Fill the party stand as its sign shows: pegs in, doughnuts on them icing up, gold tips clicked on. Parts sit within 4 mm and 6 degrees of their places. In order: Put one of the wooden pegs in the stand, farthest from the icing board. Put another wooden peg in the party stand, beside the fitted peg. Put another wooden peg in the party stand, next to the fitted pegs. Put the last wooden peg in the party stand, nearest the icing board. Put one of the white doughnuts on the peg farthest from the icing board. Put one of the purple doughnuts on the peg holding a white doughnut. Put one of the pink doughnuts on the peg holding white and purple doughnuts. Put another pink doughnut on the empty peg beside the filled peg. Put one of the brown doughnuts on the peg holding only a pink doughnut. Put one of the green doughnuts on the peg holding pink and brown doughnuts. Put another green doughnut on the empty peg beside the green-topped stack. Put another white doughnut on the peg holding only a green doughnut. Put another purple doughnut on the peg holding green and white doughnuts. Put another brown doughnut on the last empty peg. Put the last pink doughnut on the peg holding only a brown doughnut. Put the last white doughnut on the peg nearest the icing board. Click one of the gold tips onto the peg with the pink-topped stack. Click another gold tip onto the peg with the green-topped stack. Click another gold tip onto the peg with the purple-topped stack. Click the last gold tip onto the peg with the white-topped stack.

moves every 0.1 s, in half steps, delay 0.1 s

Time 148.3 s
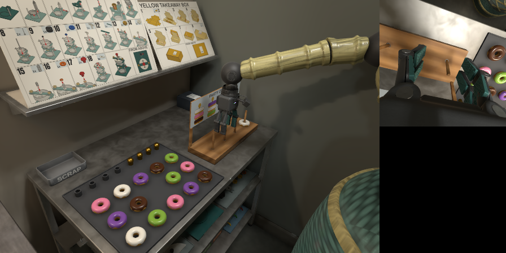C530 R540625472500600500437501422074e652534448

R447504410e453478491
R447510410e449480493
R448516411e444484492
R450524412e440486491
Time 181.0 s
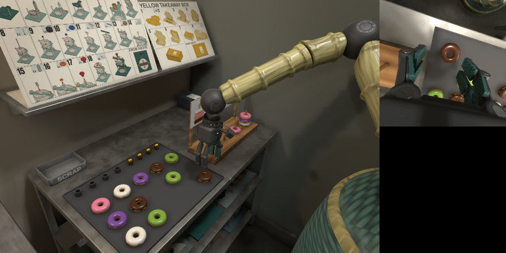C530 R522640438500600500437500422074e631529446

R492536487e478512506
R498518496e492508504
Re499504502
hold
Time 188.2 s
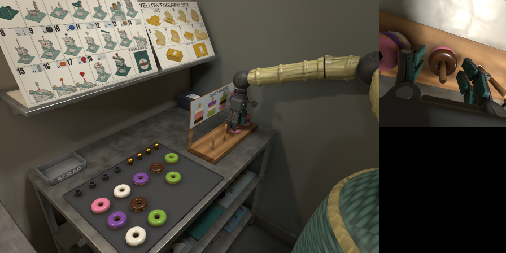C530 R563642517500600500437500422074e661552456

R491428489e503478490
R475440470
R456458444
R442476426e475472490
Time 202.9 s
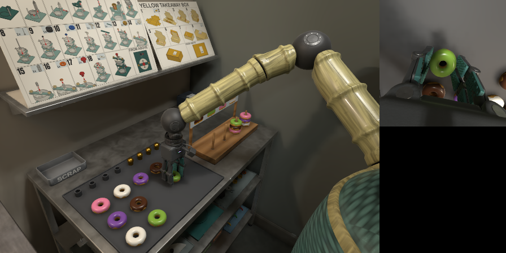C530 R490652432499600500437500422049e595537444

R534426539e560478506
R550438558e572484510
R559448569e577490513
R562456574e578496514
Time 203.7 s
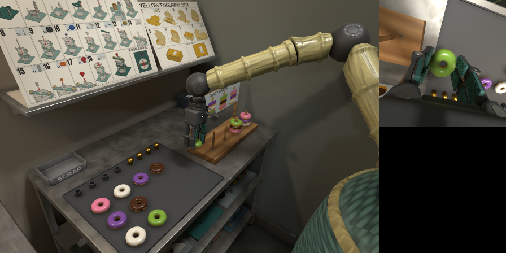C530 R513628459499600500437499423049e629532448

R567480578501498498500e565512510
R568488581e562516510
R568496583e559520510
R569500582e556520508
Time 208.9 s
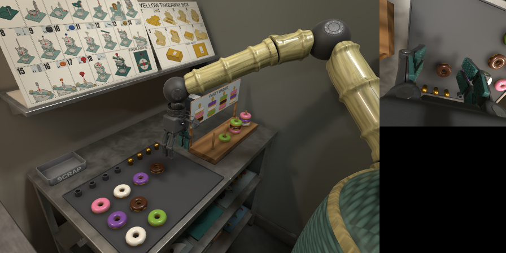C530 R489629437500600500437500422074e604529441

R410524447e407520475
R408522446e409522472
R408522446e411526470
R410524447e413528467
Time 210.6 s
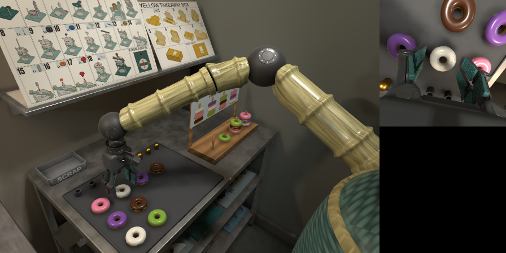C530 R446651412500600500437500422074e556547425

R501518498
hold
hold
hold
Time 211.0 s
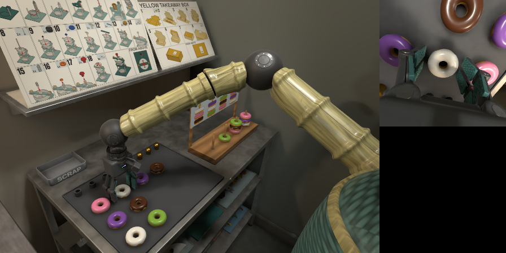C530 R446655412500600500437500422074e555549426

R500500500500500500474
hold
hold
hold
hold
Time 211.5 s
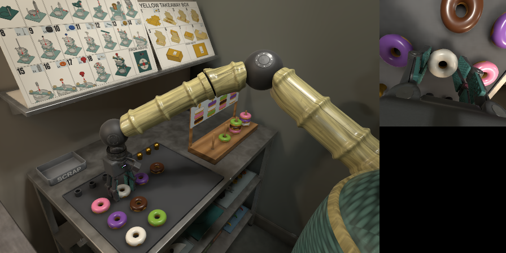C530 R446655412500600500437500422055e555549426

R500500500
R500496500
R500482500
R502462501
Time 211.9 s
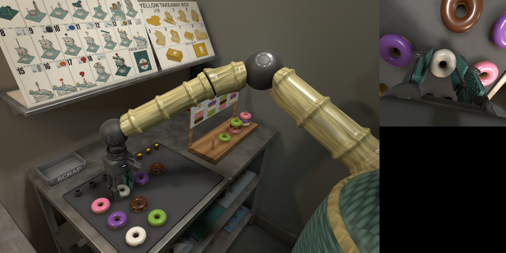C530 R446655412500600500437500422049e555549426

R516442509
R535434520e546462515
R558442536e565464530
R577456548e579464534
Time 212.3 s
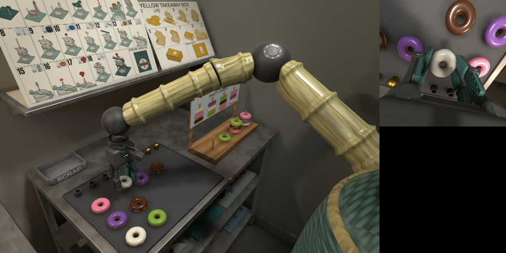C530 R449643414500600500437500422049e561542427

R586466552e585466536
R587472553e588470536
R589476554e589474534
R591478555e589478530
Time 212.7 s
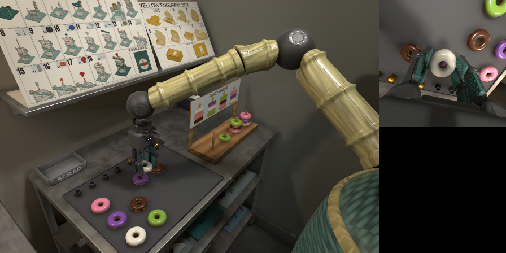C530 R467635425499600500437500422049e579535435

R591476555e591480528
R589476554e590484525
R589476554e591486521
R588478556e590490518
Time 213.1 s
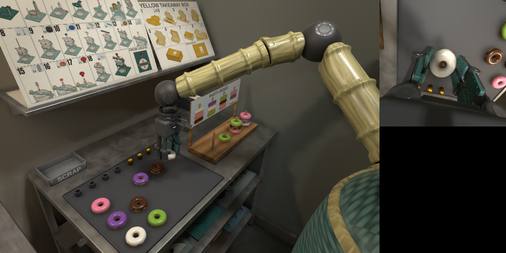C530 R487630437499600500437500422049e600530441

R586480559e589494517
R583482562e586500517
R580486567e583504515
R575490574e576510515
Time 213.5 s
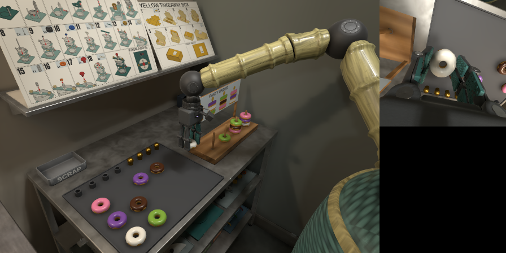C530 R507626449499600500437500422049e620529445

R569494579e568514515
R566498582e562518513
R565500584e558520512
R564500583e555520510
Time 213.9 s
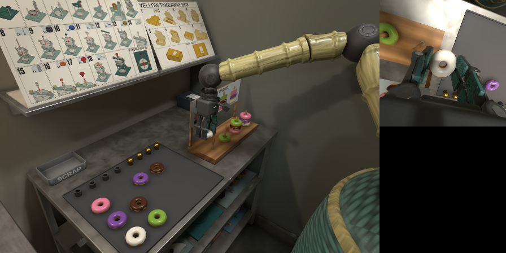C530 R523624467500600500437500422049e637532448

R564500583e552520510
R564500583e550522509
R559498579e544520507
R553500570e535518506
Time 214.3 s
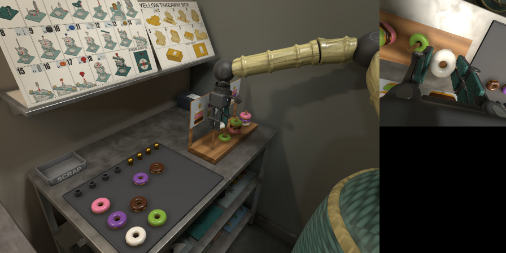C530 R537624485500600500437500422049e649537450

R539500552e525512503
R525500533
R511498515
hold
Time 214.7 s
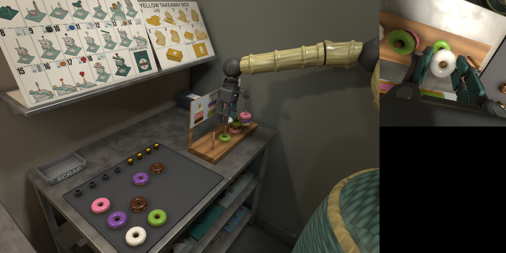C530 R547625497500600500437500422049e655540451

R498498499
hold
R498502499
R498514499
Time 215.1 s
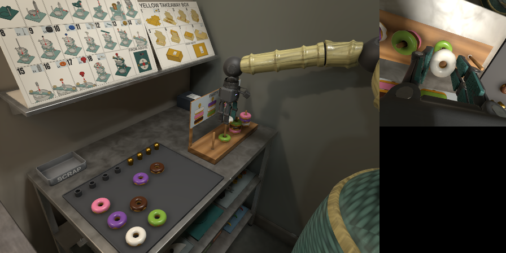C530 R547624498500600500437500422049e655540451

R498528496
R498540496
R498548499e496520512
R500558500e497526515
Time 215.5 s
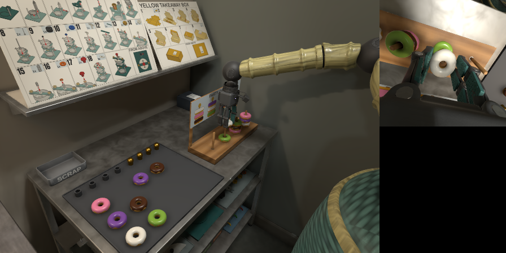C530 R547630497500600500437500422049e654542452

R500562500e495526514
R500548500
R500530497
R500512497
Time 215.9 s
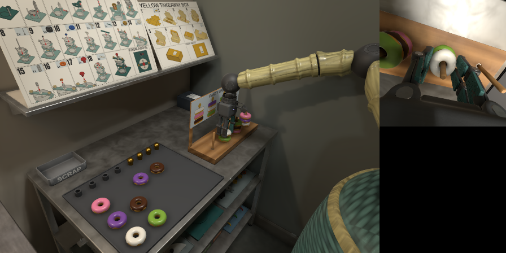C530 R547643498500600500437500422049e652547455

hold
R500502500
hold
R500502500500500500525
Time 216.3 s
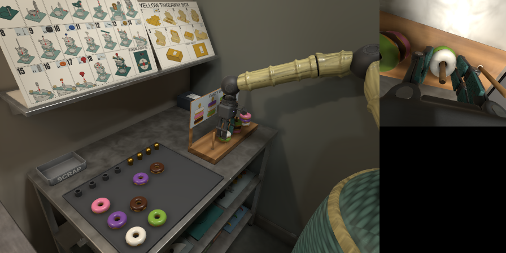C530 R547644497500600500437500422049e652547455

hold
hold
hold
R498494499
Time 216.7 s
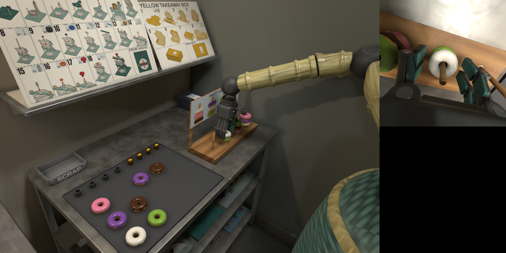C530 R547644497500600500437500422074e652547455

R498476499
R498452499
R498432496e509478487
R492426487e507476487
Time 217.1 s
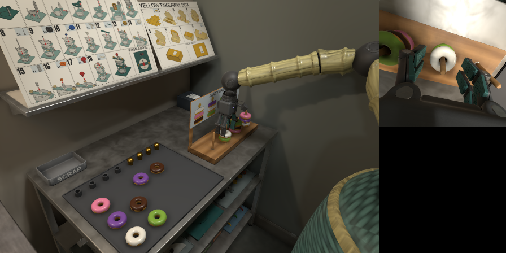C530 R547635497500600500437500422074e653544453

R473440466e491470486
R453458442e473468486
R442478424e461472489
R436490417e454474489
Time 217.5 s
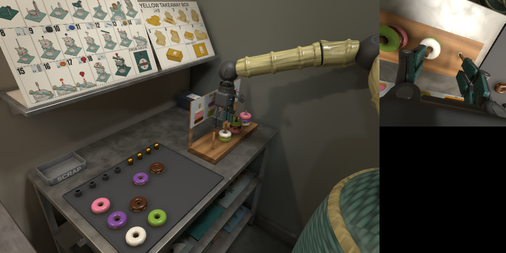C530 R540625488500600500437500422074e651539451

R436498414e448478490
R433500415e445480490
R433498412e444480489
R433500415e441480487
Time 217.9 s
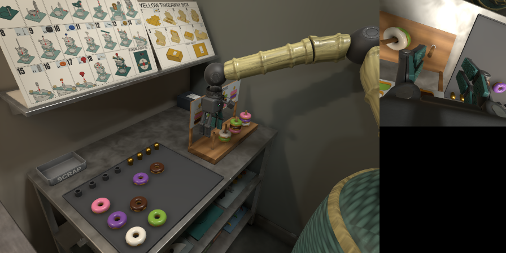C530 R525625469500600500437501422074e639533449

R431504418e433484487
R427506420e429488486
R421510428e422494486
R415516436e413500487
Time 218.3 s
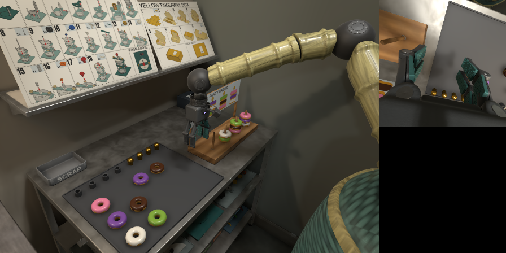C530 R509626451500600500437501422074e624529446

R411522446e409508489
R408526453e406516487
R406530459e406522484
R405530461e405526481
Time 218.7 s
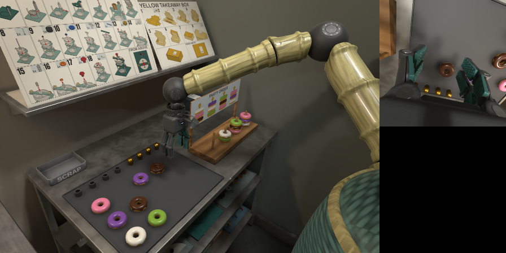C530 R486632439501600500437500422074e598532441

R405530461e406528479
R406534462e408532478
R416540466e416536479
R428544473e430536481
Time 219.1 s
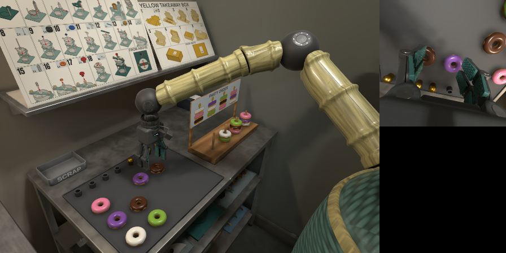C530 R468638432501600500437500422074e582537438

R453540483e453530491
R479532492
R496518499
hold
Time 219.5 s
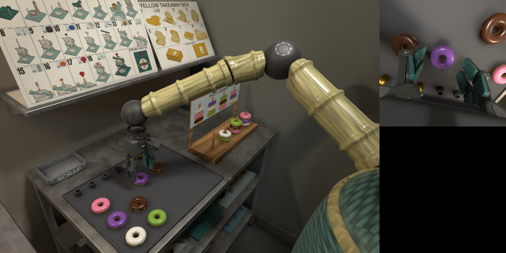C530 R459647428500600500437500422074e570544435

hold
hold
R500518500
R500536500
R500540500
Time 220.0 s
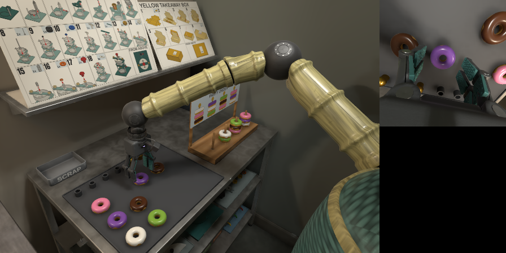C530 R459648428500600500437500422074e570544435

R500532500
R501516498
hold
hold
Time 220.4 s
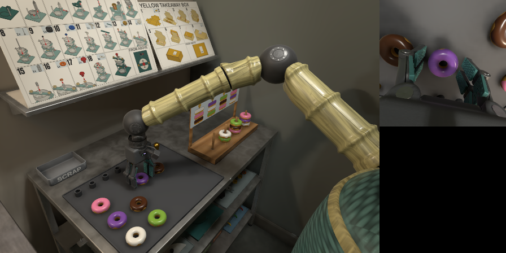C530 R459655429500600500437500422074e568547436

R500500500
R500500500500500500474
hold
hold
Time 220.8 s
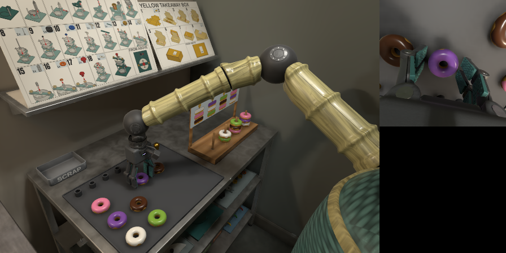C530 R459655429500600500437500422057e568547436

hold
R498498499
R498482499e506498502
R503462502e514486501
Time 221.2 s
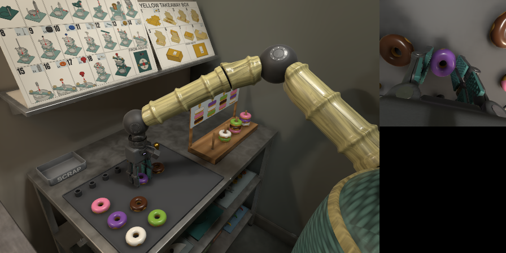C530 R459654428500600500437500422049e568547436

R519438508e532470503
R540428516e551458507
R565434530e573456515
R582448537e587462523
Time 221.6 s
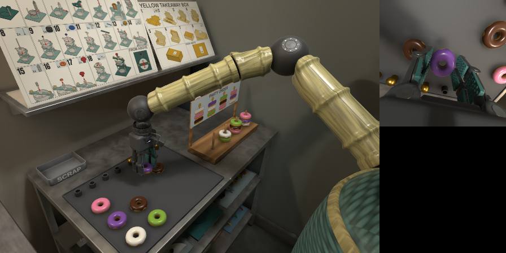C530 R465641431500600500437500422049e575541436

R592460539e593466525
R596466542e597470523
R597466543e599476520
R597468543e599480517
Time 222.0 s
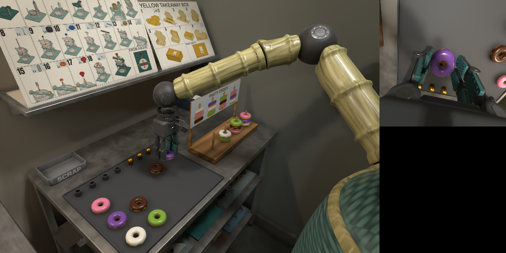C530 R488631441499600500437500422049e601532442

R597470547e597484516
R593472552e596490514
R587480560e591498514
R583486570e584506514
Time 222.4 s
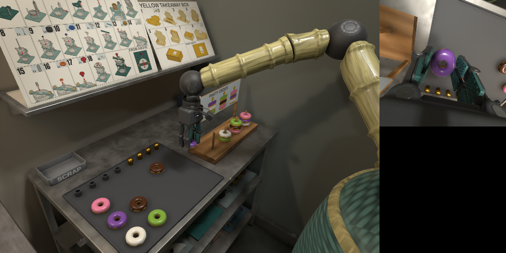C530 R507626450499600500437500422049e618529445

R577492578e576512515
R571496583e568516515
R569498586e562520513
R567500585e558522512
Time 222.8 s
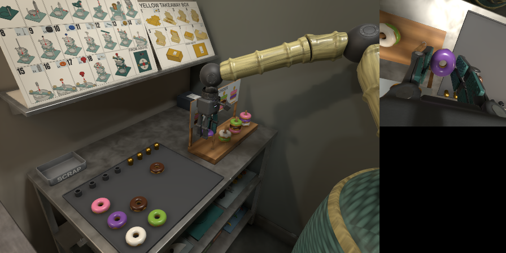C530 R526624470500600500437499422049e639533449

R567500588e555522510
R566500587e550522509
R562500582e544520507
R555500571e537518507
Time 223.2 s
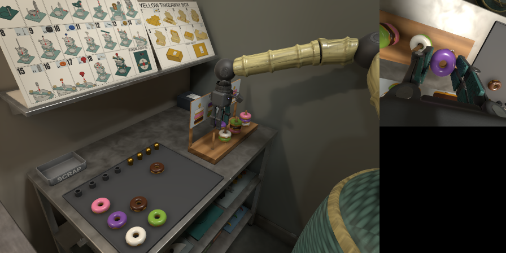C530 R541624489500600499437499422049e651538451

R540500554
R524500535
R511498515
R502498504
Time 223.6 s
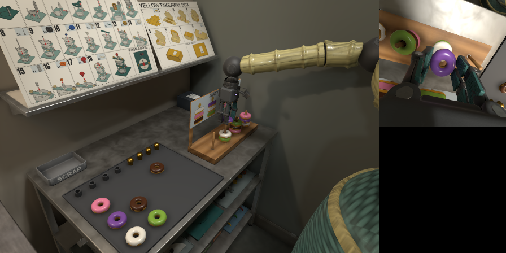C530 R547624498500600499437499422049e654540451

R500498500
hold
R498502499
R497516498
R498532496
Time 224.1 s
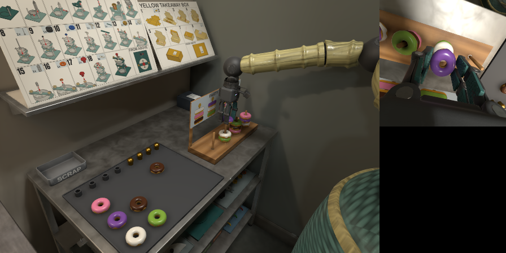C530 R547625498500600500437500422049e655540451

R500546497e497520510
R498552499e498524513
R500548500
R500534500
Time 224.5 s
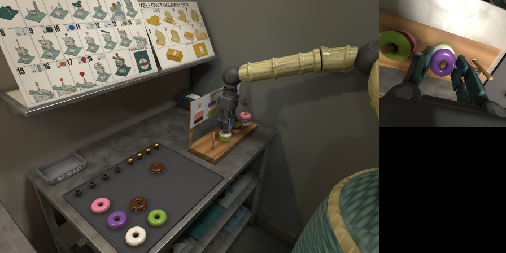C530 R547636498500600500437500422049e653545454

R500516497
R498504499
hold
hold
R498504499500500500525
